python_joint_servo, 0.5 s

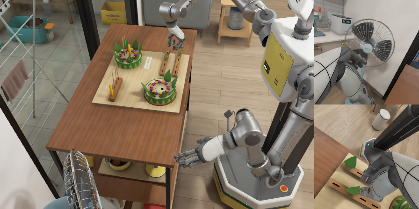R joints 81 90 -84 118 112 -83 -117, 510 -439 132, 36 -14 -92, -85 34 -39, 15, tips 16 35 135, 26 66 136, 7 66 135, -10 43 71. L joints 24 24 14 136 25 -100 67, 600 340 229, 50 -53 -68, -78 -62 -9, 104, tips 9 10 133, 25 -112 135, 7 -113 135, -11 -113 131. Torso joints 691. Camera 793 961 1155, -9 -68 -73, -99 16 -3
right.servo_j([1.422, 1.576, -1.464, 2.052, 1.956, -1.454, -2.050])
right.gripper.move(0.015)
right.move_thumb(0.016, 0.035, 0.135)
right.move_index(0.026, 0.066, 0.136)
right.move_middle(0.007, 0.066, 0.135)
right.move_ring(-0.010, 0.043, 0.071)
left.servo_j([0.424, 0.412, 0.240, 2.379, 0.438, -1.745, 1.173])
left.gripper.move(0.104)
left.move_thumb(0.009, 0.010, 0.133)
left.move_index(0.025, -0.112, 0.135)
left.move_middle(0.007, -0.113, 0.135)
left.move_ring(-0.011, -0.113, 0.131)
torso.move(0.691)

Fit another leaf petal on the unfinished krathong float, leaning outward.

right.servo_j([1.394, 1.571, -1.472, 2.050, 1.926, -1.438, -2.093])
right.move_thumb(0.016, 0.035, 0.134)
right.move_index(0.026, 0.065, 0.136)
right.move_ring(-0.010, 0.043, 0.070)
left.servo_j([0.425, 0.412, 0.239, 2.379, 0.437, -1.745, 1.174])
